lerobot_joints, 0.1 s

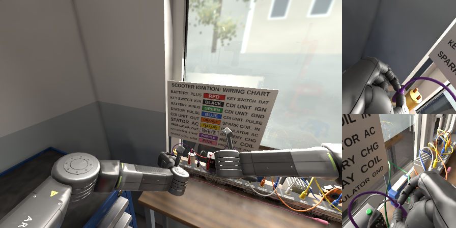R joints 107 43 -117 115 -129 103 2, 518 -293 116, 64 -7 -76, -11 -99 0, 1, tips 18 34 106, 18 57 108, 7 44 65, -10 42 57, -22 41 52. L joints 88 3 -114 77 -162 79 7, 650 -31 60, 79 -42 -44, -47 -89 1, 1, tips 19 -35 107, 19 -57 108, 7 -45 63, -10 -43 56, -22 -42 51. Torso joints 275. Base. Camera 114 -4 547, 90 -3 -43, -3 -100 0
{"right_j1.pos": 107.3, "right_j2.pos": 43.0, "right_j3.pos": -116.6, "right_j4.pos": 115.2, "right_j5.pos": -129.4, "right_j6.pos": 103.1, "right_j7.pos": 2.2, "right_grip.pos": 1, "right_thumb_x.pos": 17.5, "right_thumb_y.pos": 34.3, "right_thumb_z.pos": 106.4, "right_index_x.pos": 18.4, "right_index_y.pos": 56.7, "right_index_z.pos": 108.0, "right_middle_x.pos": 6.6, "right_middle_y.pos": 44.1, "right_middle_z.pos": 64.9, "right_ring_x.pos": -9.8, "right_ring_y.pos": 42.2, "right_ring_z.pos": 57.3, "right_little_x.pos": -22.1, "right_little_y.pos": 41.4, "right_little_z.pos": 52.0, "left_j1.pos": 87.5, "left_j2.pos": 3.1, "left_j3.pos": -114.4, "left_j4.pos": 77.4, "left_j5.pos": -162.3, "left_j6.pos": 79.2, "left_j7.pos": 7.3, "left_grip.pos": 1, "left_thumb_x.pos": 18.9, "left_thumb_y.pos": -34.9, "left_thumb_z.pos": 106.6, "left_index_x.pos": 18.8, "left_index_y.pos": -56.6, "left_index_z.pos": 108.0, "left_middle_x.pos": 6.6, "left_middle_y.pos": -45.2, "left_middle_z.pos": 63.2, "left_ring_x.pos": -10.0, "left_ring_y.pos": -42.7, "left_ring_z.pos": 56.3, "left_little_x.pos": -21.9, "left_little_y.pos": -41.5, "left_little_z.pos": 51.1, "t1.pos": 274.5, "forward.pos": 0.0, "left.pos": 0.0, "turn_left.pos": 0.0}

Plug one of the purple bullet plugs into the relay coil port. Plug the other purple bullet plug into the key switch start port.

{"right_j1.pos": 107.3, "right_j2.pos": 43.0, "right_j3.pos": -116.6, "right_j4.pos": 115.1, "right_j5.pos": -129.4, "right_j6.pos": 103.0, "right_j7.pos": 2.1, "right_grip.pos": 0, "right_thumb_x.pos": 17.8, "right_thumb_y.pos": 37.7, "right_thumb_z.pos": 105.0, "right_index_x.pos": 18.8, "right_index_y.pos": 52.7, "right_index_z.pos": 105.9, "right_middle_x.pos": 6.6, "right_middle_y.pos": 44.2, "right_middle_z.pos": 65.1, "right_ring_x.pos": -9.9, "right_ring_y.pos": 42.2, "right_ring_z.pos": 57.3, "right_little_x.pos": -21.0, "right_little_y.pos": 41.4, "right_little_z.pos": 51.4, "left_j1.pos": 86.8, "left_j2.pos": 2.7, "left_j3.pos": -114.7, "left_j4.pos": 76.8, "left_j5.pos": -162.5, "left_j6.pos": 78.9, "left_j7.pos": 7.6, "left_grip.pos": 0, "left_thumb_x.pos": 19.7, "left_thumb_y.pos": -53.7, "left_thumb_z.pos": 95.5, "left_index_x.pos": 22.7, "left_index_y.pos": -38.4, "left_index_z.pos": 95.1, "left_middle_x.pos": 6.6, "left_middle_y.pos": -45.2, "left_middle_z.pos": 63.1, "left_ring_x.pos": -10.1, "left_ring_y.pos": -42.8, "left_ring_z.pos": 56.1, "left_little_x.pos": -21.6, "left_little_y.pos": -41.7, "left_little_z.pos": 51.8, "t1.pos": 274.2, "forward.pos": -0.2, "left.pos": -0.1, "turn_left.pos": 0.0}
